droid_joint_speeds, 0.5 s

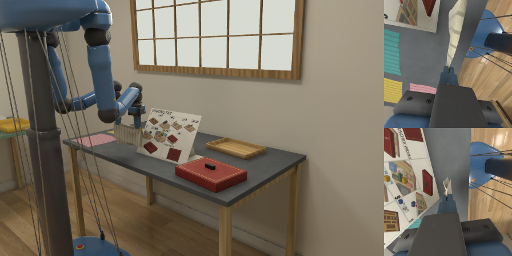R joints -22 0 112 0 -111 112, 400 -87 199, 0 0 -100, -100 0 0, 2. L joints -22 0 112 0 -112 -68, 400 89 199, 0 -1 -100, -100 0 0, 2. Torso joints 839. Base. Camera -851 -1492 654, 76 60 -25, 62 -78 -2

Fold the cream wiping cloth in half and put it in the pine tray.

[0.00, 0.00, 0.00, 0.00, 0.00, 0.00, 0.95, 0.00, 0.00, 0.00, 0.00, 0.00, 0.00, 0.94, 0.000, -0.060, -0.203, 0.106]
